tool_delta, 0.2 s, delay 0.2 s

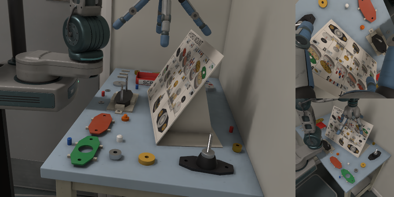R 49 137 826, 0 100 1, -3 -1 100, 160, tips 0 -93 158, 124 0 138, 0 93 158, -124 0 138. Base. Camera 430, 3 37 93, 100 -7 0

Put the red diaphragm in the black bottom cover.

R506501506500500507483t500512500i500500500m500488500r500500500 B500500500
